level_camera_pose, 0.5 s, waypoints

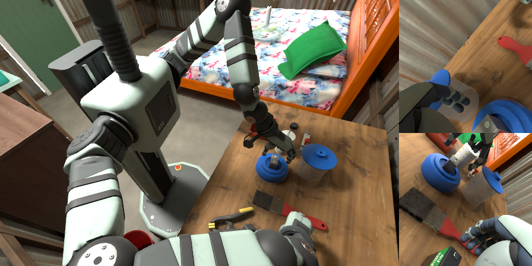R 176 551 117, 0 100 0, 68 0 73, 54, tips 13 6 105, 18 72 105, 4 72 105, -10 74 102. L 214 542 347, 1 100 2, -92 0 38, 67, tips 13 0 105, 20 -79 106, 5 -79 105, -8 -34 55. Base. Camera 1398, -8 75 66, 99 10 0
R544638279500600500568500573054t500500500i500500500m500500500r500500500 L553636337501600502408500538067t500500500i500500500m500500500r500500500 B500500500

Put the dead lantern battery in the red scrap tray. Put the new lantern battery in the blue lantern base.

R544644279500600500567499574054r500501500 L553642337501600502408500538044t500489500i500512500m500513500
